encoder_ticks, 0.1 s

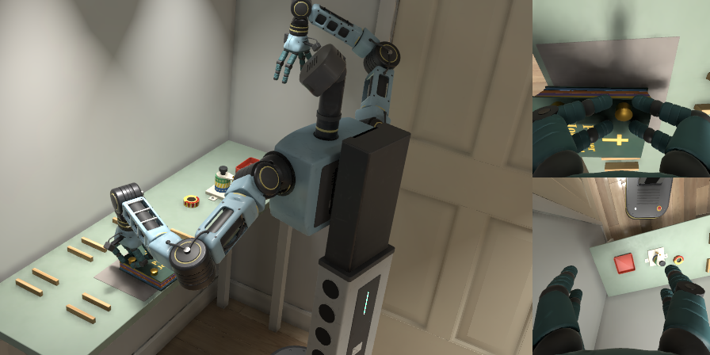R joints 149 49 -114 89 127 -114 -50, 405 -269 415, 0 0 -100, 0 100 0, 112, tips 19 -66 131, 19 66 131, -19 66 131, -19 -66 131. L joints -38 62 36 120 -107 94 23, 326 432 31, 2 -9 -100, 98 19 0, 21, tips 19 19 110, 19 -18 110, -19 -18 111, -19 17 111. Torso joints 644. Base. Camera -856 1266 1104, 58 -66 -48, -72 -69 8
3749,2606,755,3060,3498,754,1477,112,19,-66,131,19,66,131,-19,66,131,-19,-66,131,1614,2758,2458,3411,835,3116,2311,21,19,19,110,19,-18,110,-19,-18,111,-19,17,111,644,0,0,2048

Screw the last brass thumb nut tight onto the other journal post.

3746,2603,755,3056,3497,755,1476,112,19,-66,131,19,66,131,-19,66,131,-19,-66,131,1616,2761,2452,3407,836,3113,2311,46,19,36,115,19,-34,113,-19,-34,114,-19,33,114,644,0,0,2048
